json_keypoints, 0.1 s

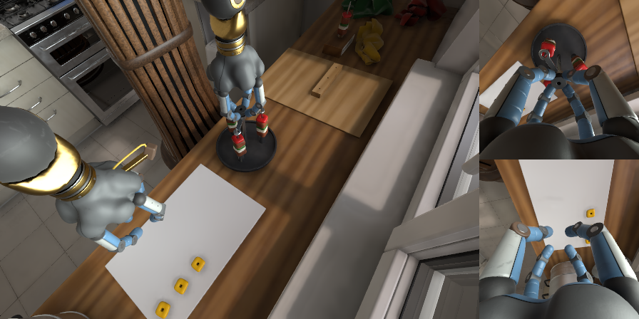R 624 -408 189, 0 0 -100, 73 -68 0, 42, tips 0 -31 179, 30 0 179, 0 31 179, -31 0 179. L 551 -45 188, 0 0 -100, -32 95 0, 27, tips 0 23 178, 23 -1 178, 0 -24 177, -23 -1 177. Camera 904 -294 637, -44 26 -86, 66 74 -11
{"right": {"points": [624.3, -408.8, 309.5, 601.8, -387.4, 189.5, 646.8, -429.5, 189.4], "thumb": [0.0, -30.5, 178.9], "index": [30.3, -0.4, 178.9], "middle": [-0.1, 30.7, 179.1], "ring": [-30.8, -0.1, 178.8]}, "left": {"points": [550.6, -44.3, 308.5, 543.6, -22.6, 188.4, 558.6, -66.6, 188.6], "thumb": [0.0, 22.5, 178.0], "index": [23.3, -0.6, 177.9], "middle": [0.2, -23.6, 177.4], "ring": [-22.9, -0.6, 177.3]}}

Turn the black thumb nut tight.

{"right": {"points": [624.2, -408.5, 309.7, 601.7, -387.4, 189.7, 646.7, -429.4, 189.7], "thumb": [0.0, -30.7, 178.9], "index": [30.2, -0.4, 178.5], "middle": [-0.1, 30.6, 179.1], "ring": [-30.9, -0.1, 178.8]}, "left": {"points": [551.0, -43.8, 309.8, 552.9, -27.8, 189.8, 549.8, -59.6, 189.8], "thumb": [0.0, 14.3, 174.0], "index": [11.0, 0.5, 171.4], "middle": [0.0, -12.0, 171.5], "ring": [-12.4, -0.3, 171.7]}}
